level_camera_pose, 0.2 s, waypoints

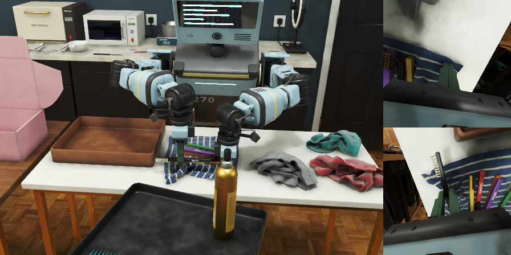R -31 608 1064, 0 100 -1, 1 1 100, 11. L 121 664 1044, 1 100 -1, -10 -1 -100, 0. Base. Camera 1477, 0 43 90, 100 -1 0
R492652516500600499501501600011 L530666511501600499490499400000 B500500500

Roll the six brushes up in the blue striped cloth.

R492649516500600499502501600007 L530667511501600499490499400005
